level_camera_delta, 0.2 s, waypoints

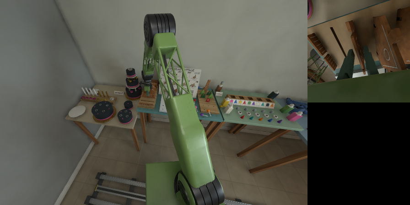R -58 723 824, 0 100 0, 16 0 99, 26. Base. Camera 1633, 0 71 70, 100 0 0

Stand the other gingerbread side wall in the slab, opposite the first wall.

R500500500500500500474 B500500500
